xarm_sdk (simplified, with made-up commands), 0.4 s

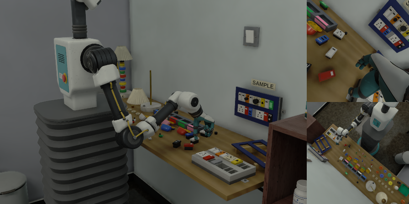R 462 -289 91, 0 0 -100, 100 9 0, 62, tips 15 8 124, 24 85 126, 6 85 125, -10 40 66, -22 39 59. Base. Camera -540 -1443 682, 51 81 -27, 84 -54 -1
arm.set_servo_cartesian([461.6, -289.4, 91.4, -179.8, -0.2, 95.1])
arm.set_gripper_position(548)
arm.move_thumb(14.9, 8.2, 124.5)
arm.move_index(23.6, 85.1, 125.6)
arm.move_middle(6.3, 85.1, 125.5)
arm.move_ring(-9.8, 40.0, 65.8)
arm.move_little(-21.7, 39.4, 59.2)
base.move(0.0, 0.0, 0.0)

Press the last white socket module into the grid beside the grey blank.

arm.set_servo_cartesian([540.7, -213.5, 91.1, -179.9, 0.0, 98.8])
arm.move_thumb(14.9, 8.3, 124.5)
arm.move_index(23.5, 84.9, 125.6)
arm.move_middle(6.3, 85.0, 125.4)
arm.move_little(-21.9, 39.7, 58.4)
